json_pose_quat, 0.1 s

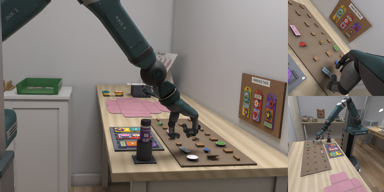R 155 -587 45, -3 0 -100, 18 -98 0, 12, tips 17 27 106, 18 65 107, 6 44 74. Base. Camera -772 -297 343, 97 -17 -17, -16 -99 4
{"arm": {"position": [0.155, -0.587, 0.045], "rotation": [0.001, 0.996, 0.093, -0.018], "gripper": 0.012, "thumb": [0.017, 0.027, 0.106], "index": [0.018, 0.065, 0.107], "middle": [0.006, 0.044, 0.074]}, "base": [0.000, 0.000, 0.000]}

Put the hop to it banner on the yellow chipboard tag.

{"arm": {"position": [0.159, -0.596, 0.031], "rotation": [0.003, 0.995, 0.095, -0.018], "gripper": 0.013, "index": [0.017, 0.067, 0.107], "middle": [0.006, 0.044, 0.075]}}
